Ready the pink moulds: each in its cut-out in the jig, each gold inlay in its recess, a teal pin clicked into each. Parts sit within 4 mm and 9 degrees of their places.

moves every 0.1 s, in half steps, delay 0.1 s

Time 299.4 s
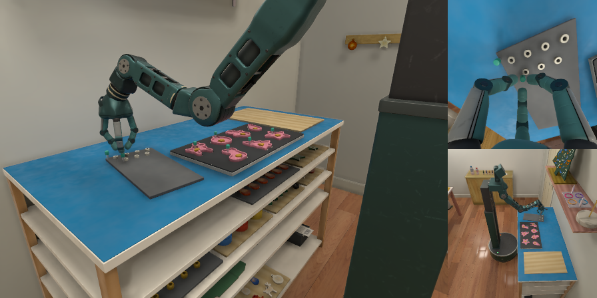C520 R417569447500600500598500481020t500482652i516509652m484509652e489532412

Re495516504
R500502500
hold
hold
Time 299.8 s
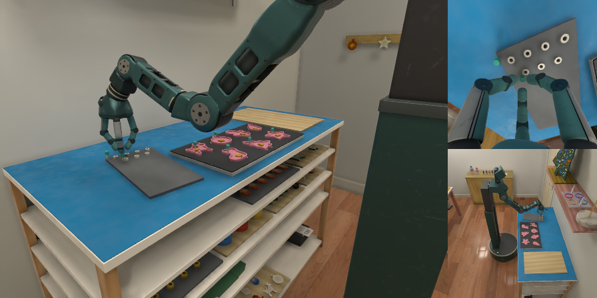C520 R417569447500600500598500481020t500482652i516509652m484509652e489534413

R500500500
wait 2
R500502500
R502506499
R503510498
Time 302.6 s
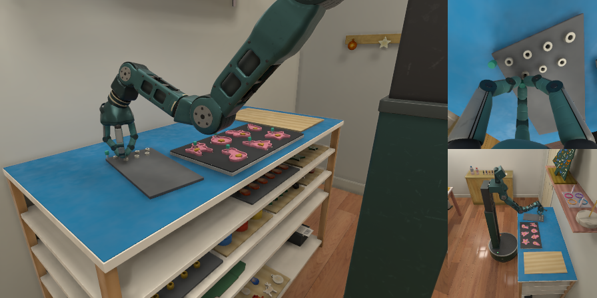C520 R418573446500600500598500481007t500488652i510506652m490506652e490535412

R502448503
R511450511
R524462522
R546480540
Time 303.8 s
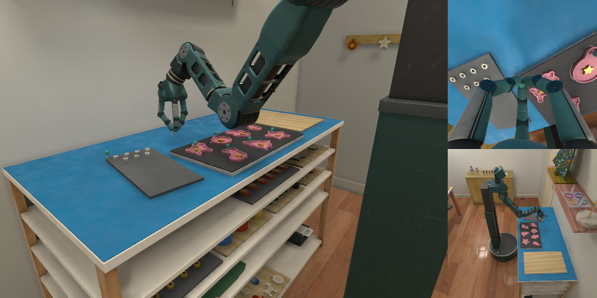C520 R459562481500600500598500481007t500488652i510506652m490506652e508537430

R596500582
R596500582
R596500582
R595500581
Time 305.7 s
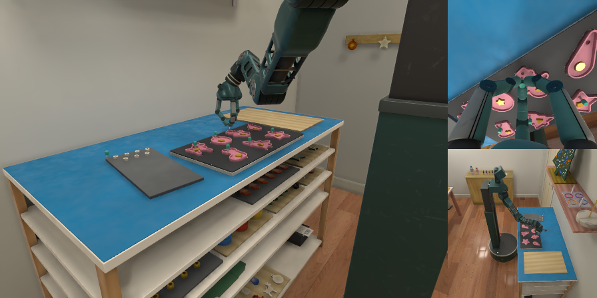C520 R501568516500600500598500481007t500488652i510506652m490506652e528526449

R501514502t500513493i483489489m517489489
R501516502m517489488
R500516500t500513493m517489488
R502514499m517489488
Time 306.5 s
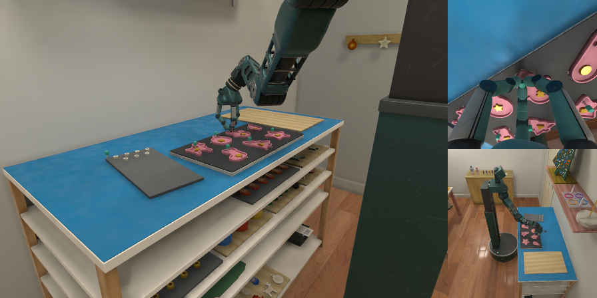C520 R501573516500600500598500481006t500489651i510506652m490506651e528527448

R500510500
R500512500i483489489m517489489
R500514500i483489489m517489489
R500518500i483489489m517489489
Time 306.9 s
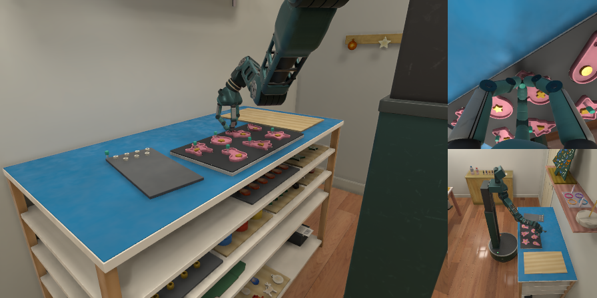C520 R501573516500600501598500481006t500489651i510505652m490506651e528527448

R500520500i483489489m517489489
R500520500i483489489m517489489
R500518500i483489489m517489489
R500512500i483489489m517489489
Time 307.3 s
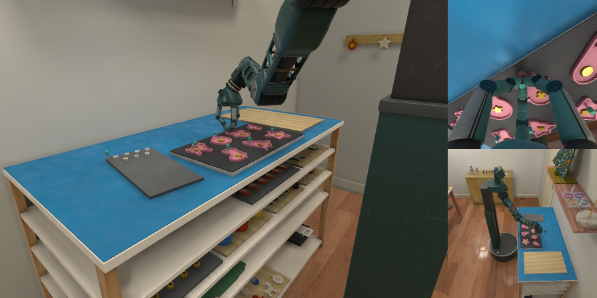C520 R501574516500600501598500481006t500489651i509505651m490506651e528527448

R500504500i483489489m517489489
R500502500i483489489m517489489
R500500500i483489489m517489489
Ri483489489m517489489
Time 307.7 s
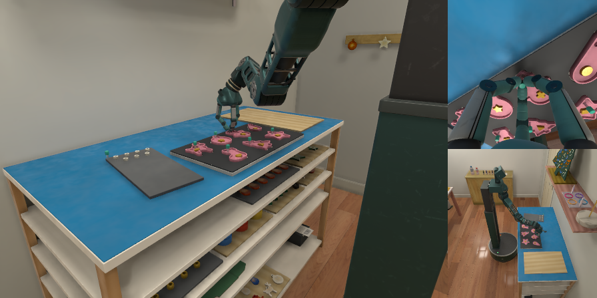C520 R501573516500600500598500481006t500489651i509505652m490506651e528527448

R500500500i483489488m517489488
Ri483489488m517489488
Ri483489489m517489489
Ri483489489m517489489
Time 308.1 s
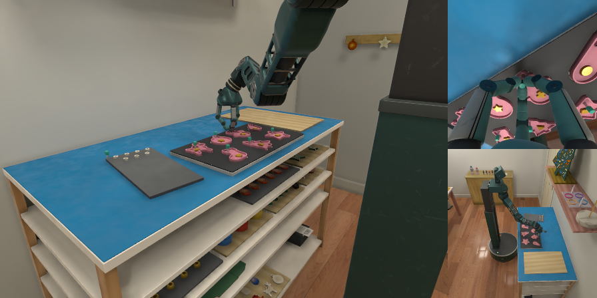C520 R501573516500600500598500481007t500488652i510506652m490506652e528527448

Ri483489489m517488489
R500502500t500510495i487492492m513491492
Rt500503499i495497498m505497498
Rt500499500i501500500m499500500
R500504500t500499500
Rt500498499i501501499m499501499
Rt500498500i502501500m498501500
Rt500497500i503502500m497501500
Rt500498500
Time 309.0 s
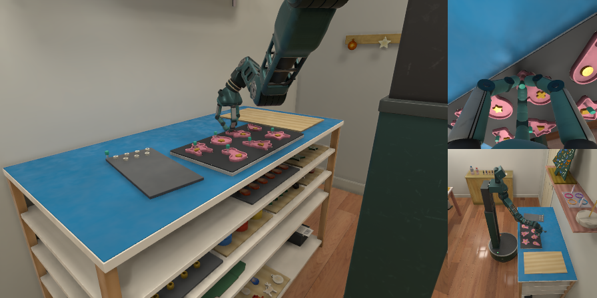C520 R501574516500600500598500481012t500485651i512507652m488507652e528527448

Ri503501500m498501500
Rt500499500m498501500
Rt500498501
Ri501501501
R500498500
hold
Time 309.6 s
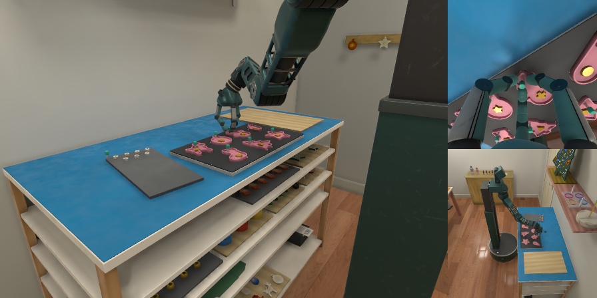C520 R501574516500600500598500481019t500482652i515509652m485509652e528527448

R500496500
R500488500
R500478500
R496462498
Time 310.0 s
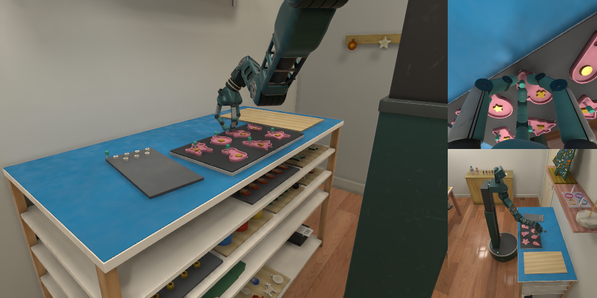C520 R501572516500600500598500481020t500482652i516509653m485509652e528527448

R489452493
R470456480
R447472465
R424486447500502500500
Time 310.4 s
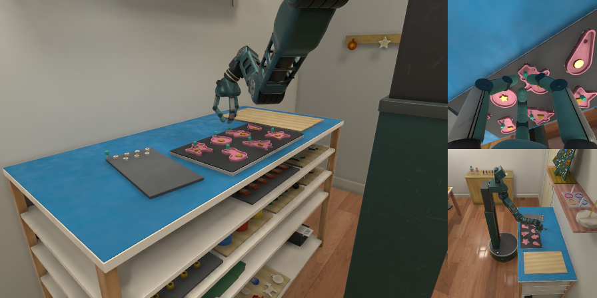C520 R496563513500600500598500481020t500482652i516509653m485509652e525527447

R405496437
R395500430498502501500
R394500428497504500500
R392500429
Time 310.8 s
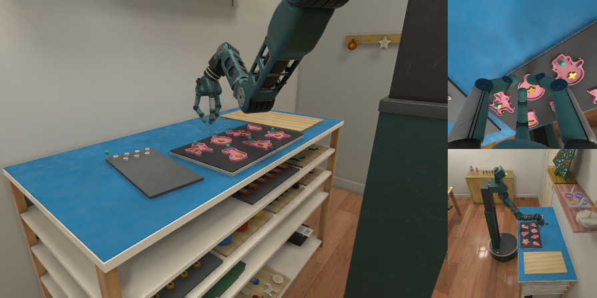C520 R476562499500600500598500479020t500482652i516509653m485509652e514532439

R392500429500502500500
R394500428500504500500
R391500428
R392500429501502502500
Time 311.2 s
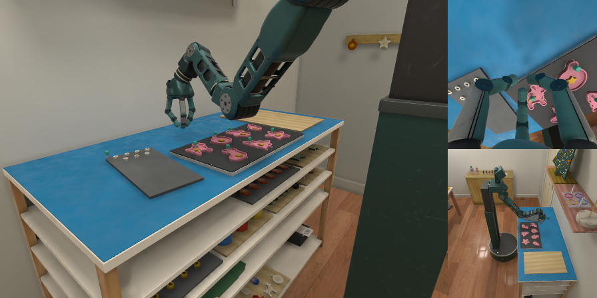C520 R452562484501600500597499476020t500482652i516509653m485509652e502533431

R392500429501502502500
R393500426
R393500426500504500500
R394498428
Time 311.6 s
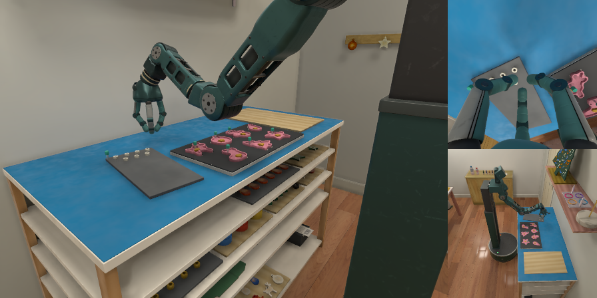C520 R429562468501600500597499475020t500482652i516509653m485509652e490529424

R396500431
R411502440500502503500
R431508453
R458522472
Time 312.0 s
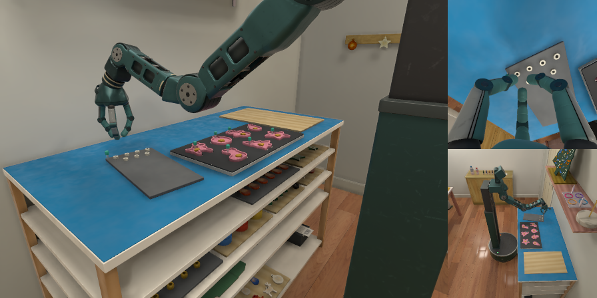C520 R408562454501600500596499473020t500482652i516509653m485509652e479522418

R477532487
R492532496
R499522498
R502512499500502500500
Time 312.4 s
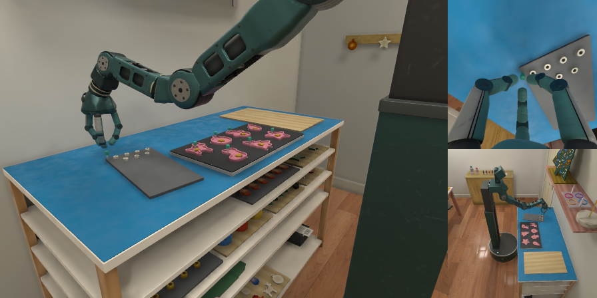C520 R403568451500600500596500473020t500482652i516509653m485509652e478522416

hold
R500500500
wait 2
R502510499
R504520499
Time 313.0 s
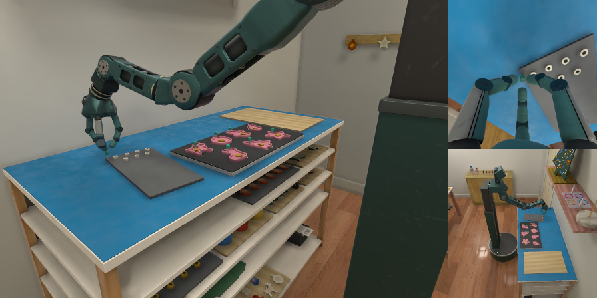C520 R403569451500600500596500472020t500482652i516509653m485509652e478522416

R503524500
R500520500
R500512500
hold
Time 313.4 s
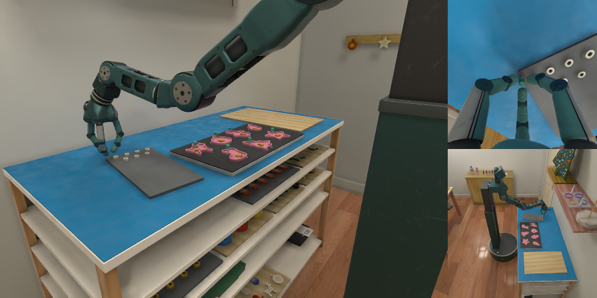C520 R404574451500600500596500472020t500482652i516509653m485509652e479523416

R500500500
Rt500503500i497498500m501499501
Rt500505500i495497500m503498501
Rt500505500m504498500
Rt500505500i495497500m505497500
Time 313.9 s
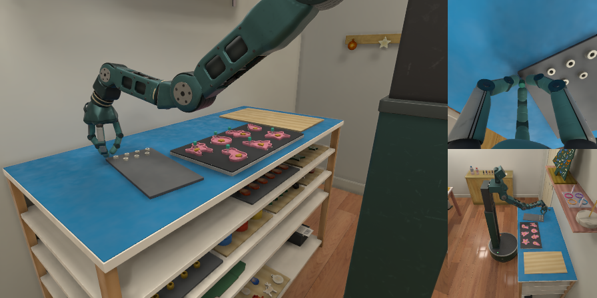C520 R403574451500600500596500472012t500486652i512507653m487508653e479523416

Rt500505500i495497500m505497500
Rt500501500i498499499m501499500
Rt500503498i495497497m505497497
Rt500506496i491495494m509495494
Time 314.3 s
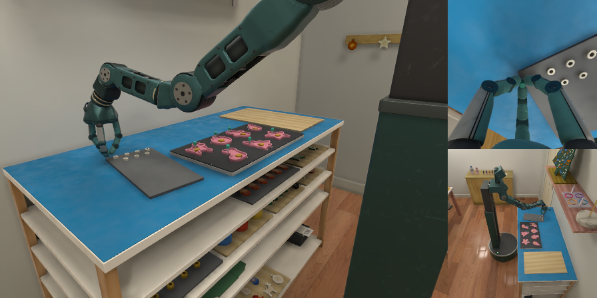C520 R404574451500600500596500472009t500488653i511506653m488507653e479523416

Rt500509495i488493492m512493492
Rm511494493
Ri489494494
hold
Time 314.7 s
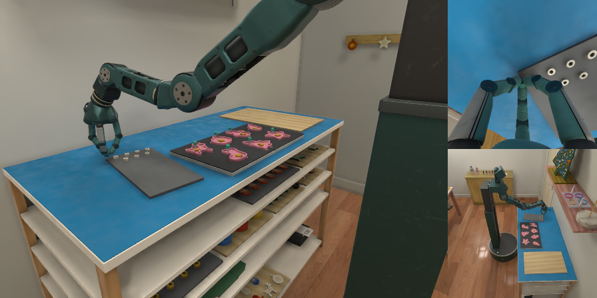C520 R404574451500600500596500472007t500489652i510505652m489506652e479523416

hold
R500490500
R500478500
R500462500
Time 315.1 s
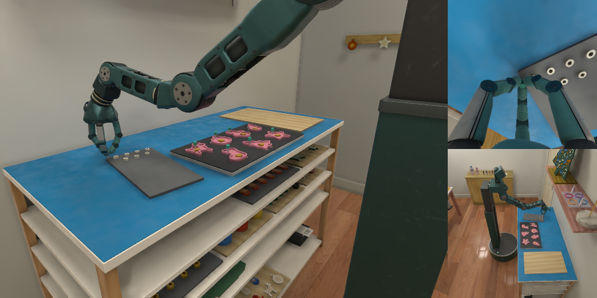C520 R403572451500600500596500472007t500489652i510506652m489506652e478523416

R501450502
R513452510500502500500
R529464521500506500500
R552482538500510500500
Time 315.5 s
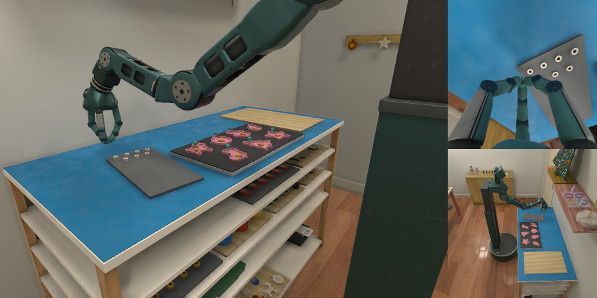C520 R406563453500600500595500470007t500489652i510506652m489506652e479523417

R571492556500514500500
R588500568499518498500
R599500575499520498500
R603500577499520498500
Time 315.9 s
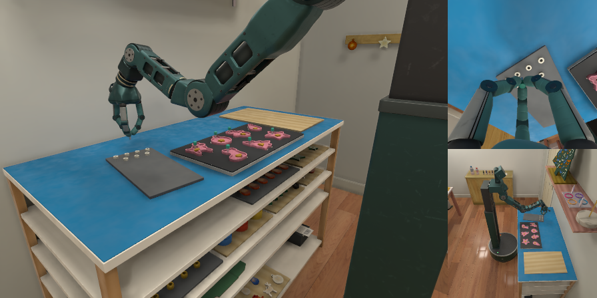C520 R424562467500600500591500458007t500489652i510506652m489506652e489529423

R603500577500520500500
R602500576502520499500
R602500576500520497500
R603500577499522498500
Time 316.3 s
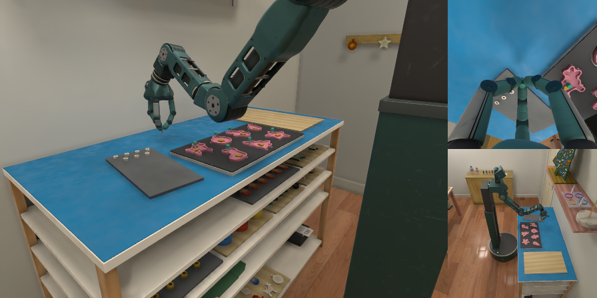C520 R447562484500600500584500445007t500489652i510506652m489506652e500533429

R600500577500522500500
R600502577502520499500
R600500577502520499500
R603500577500522500500
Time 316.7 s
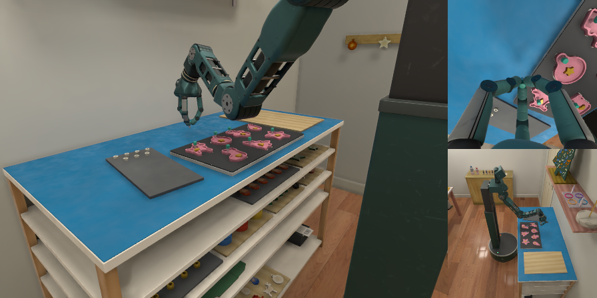C520 R469562500500600500574500432007t500489652i510506652m489506652e510533436

R603500577500520500500
R600500577502520499500
R600500577502520499500
R601498579502520499500
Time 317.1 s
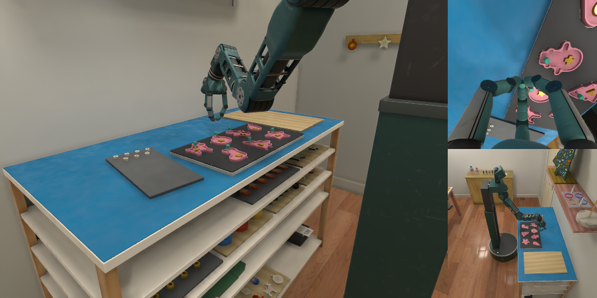C520 R491562517500600500562500422007t500489652i510506652m489506652e520529445

R602498576500522500500
R602500576500522500500
R597500574502520499500
R586500565502516499500
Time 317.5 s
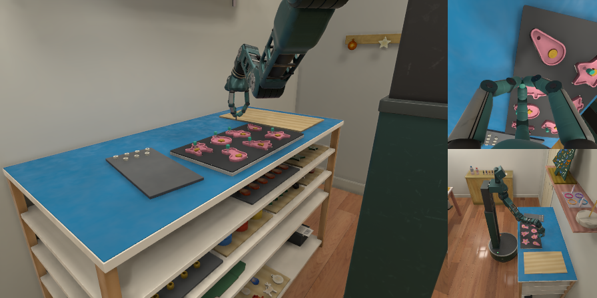C520 R514562534500600499549500413007t500489652i510506652m489506652e530519455

R568504551502514499500
R544516534502510499500
R523528517
R508528507
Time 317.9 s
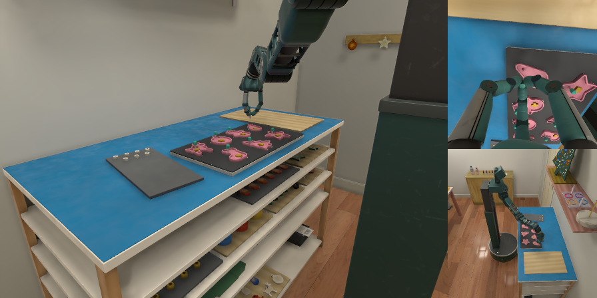C520 R524566541500600499543499410007t500489652i510506652m489506652e535511460

R502520503
R500510500
hold
R499500498500502500500
